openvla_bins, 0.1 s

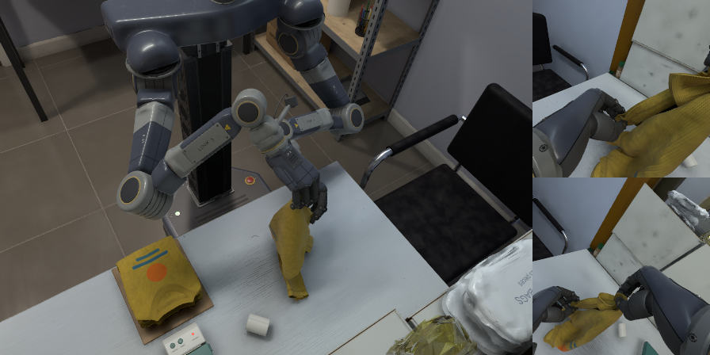R 79 40 933, 7 67 74, 78 42 -45, 0, tips 15 46 121, 18 61 126, 4 59 125, -12 53 122, -28 55 109. L 109 105 1085, -15 99 -2, -99 -15 3, 0, tips 16 -47 121, 22 -58 126, 4 -54 123, -12 -52 122, -28 -54 109. Base. Camera 1070, 7 -59 -80

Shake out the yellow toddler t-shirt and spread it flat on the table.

127 128 127 128 128 128 0 128 128 128 128 128 128 128 128 128 128 128 128 128 128 128 129 127 127 128 129 129 0 128 127 128 128 128 128 128 128 128 128 128 128 128 129 128 128 128 128
